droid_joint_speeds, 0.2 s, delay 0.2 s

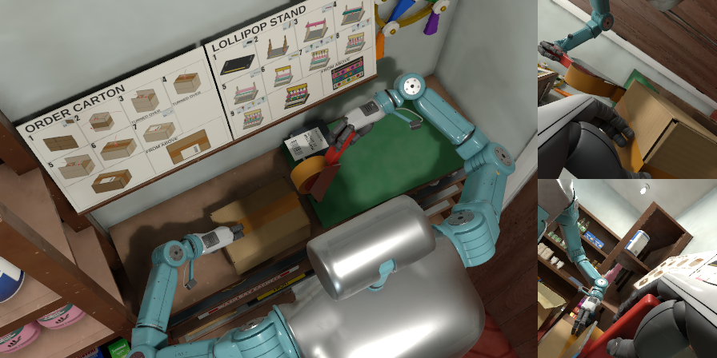R joints 44 49 -27 98 126 -74 -55, 419 -164 337, -6 60 -80, 5 80 60, 16, tips 17 29 124, 26 60 125, 5 61 125. L joints 29 57 -45 104 107 -49 -82, 403 185 120, 24 -30 -92, 5 95 -30, 46, tips 15 -16 124, 21 -78 125, 4 -77 126. Torso joints 420. Base. Camera -167 264 1648, 40 -15 -90, -45 -89 -5

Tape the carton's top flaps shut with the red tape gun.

[0.19, 0.29, 0.17, -0.33, 0.08, -0.65, -0.27, 0.99, 0.008, 0.004, 0.001, 0.000, 0.000, 0.000, 0.001, -0.007, -0.001, -0.01, 0.00, 0.01, -0.01, 0.02, -0.01, -0.02, 0.51, 0.000, 0.000, 0.000, 0.000, 0.000, 0.000, 0.000, 0.000, 0.000, 0.000, 0.000, 0.000, 0.00]
